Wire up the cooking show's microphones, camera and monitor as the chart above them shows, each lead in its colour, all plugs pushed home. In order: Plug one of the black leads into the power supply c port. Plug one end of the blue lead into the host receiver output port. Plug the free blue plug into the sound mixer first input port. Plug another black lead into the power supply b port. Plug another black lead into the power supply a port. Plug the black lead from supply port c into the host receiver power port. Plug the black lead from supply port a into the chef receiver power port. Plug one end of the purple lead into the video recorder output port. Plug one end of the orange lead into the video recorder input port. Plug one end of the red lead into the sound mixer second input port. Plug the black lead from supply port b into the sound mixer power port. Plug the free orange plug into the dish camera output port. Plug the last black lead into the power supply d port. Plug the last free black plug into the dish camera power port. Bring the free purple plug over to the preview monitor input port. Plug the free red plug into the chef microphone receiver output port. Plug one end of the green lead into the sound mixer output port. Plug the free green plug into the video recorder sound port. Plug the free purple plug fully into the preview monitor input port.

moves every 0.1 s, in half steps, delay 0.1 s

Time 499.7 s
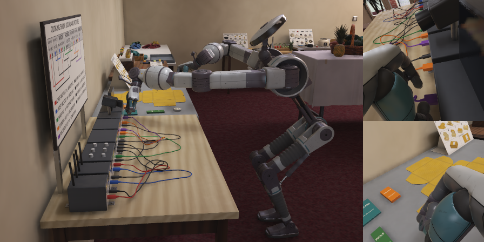C517 R494631891450579465443500582000t530554600i526560654m509554593e592587987 L423658791472595488470504595015t524467634i526416635m509446593e531607772

L574432476503514498500e518438368
L585440468503516498500e527426367
L592448463504518495500e536428373
L593448465504520495500e539430387
L590448464503520493500e548418399
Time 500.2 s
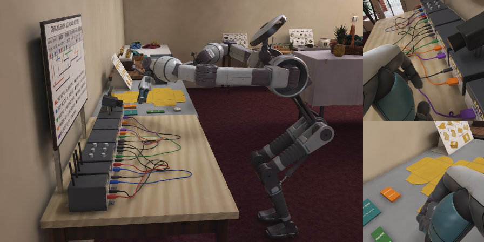C517 R494631891450579465443500582000t530554600i526560654m509554593e593587987 L443642786470595492482502598014t524466634i526417635m509446593e536592740

L592448463503520493500e556400410
L592444463503520493500e566384417
L593448465504518495500e570392427
L584450469504518495500e565420436
L573460472503516493500e555456440
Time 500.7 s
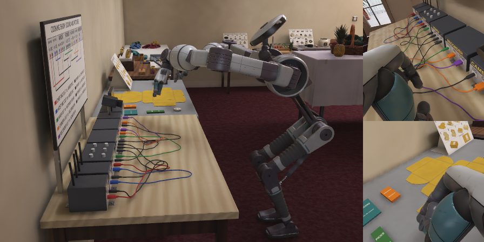C517 R494631891450579465443500582000t530554600i526560654m509554593e593587987 L466629777471596499500501600014t524466634i526417635m509446593e551567716

L552470477503512493500e540478453
L535480484501508494500
L517488493500504497500
hold
L500500500
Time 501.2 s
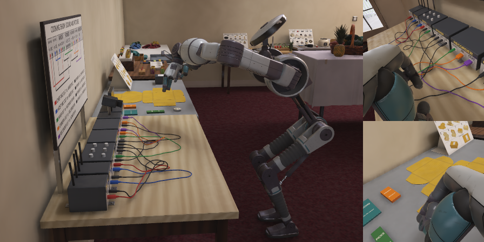C517 R494631890450579465443500582000t530554600i526560654m509554593e592587987 L479622772474596502509500600014t524466634i526417635m509446593e561561705

hold
hold
hold
Rt500501502i500503501
Rt499498521i499513503m499501513
Rt495477546i497544504m498517540
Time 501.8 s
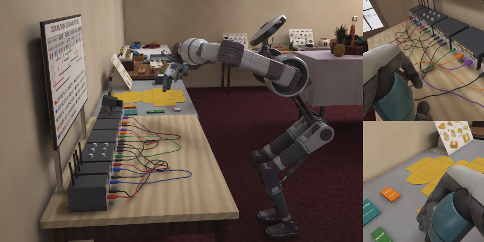C517 R494631891450579465443500582000t530554600i526561654m509554593e592587987 L479622772474597503509500600014t524466634i526417635m509446593e561561705

Rt492449550i502558501m497553557
Rt493437530i503556497m498569545
Rt497453507i502532495m499558519
Rt500479498i504514496m500525503
Rt500492498m500511499
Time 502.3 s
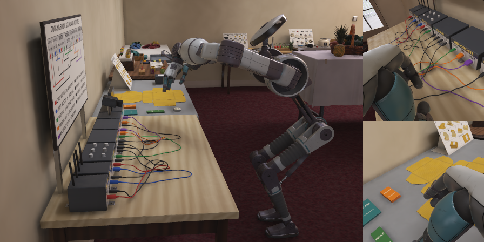C517 R494631891450579465443500582108t521494654i527625655m506620656e592587987 L479622772474597503509500600014t524466634i526417635m509446593e561561705

hold
hold
hold
hold
hold
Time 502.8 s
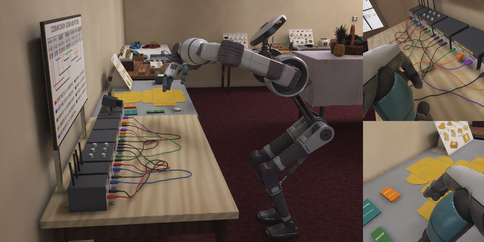C517 R494631891450579465443500582119t522486652i530624655m506630655e592587987 L479622772474597503509500600014t524466634i526417635m509446593e561561705

hold
hold
hold
hold
hold
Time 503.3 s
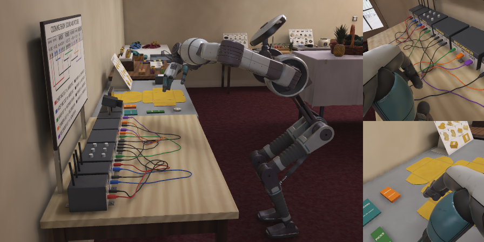C517 R494631891450579465443500582119t522486652i530624655m506630655e592587987 L479622772474597503509500600014t524466634i526417635m509446593e561561705

done
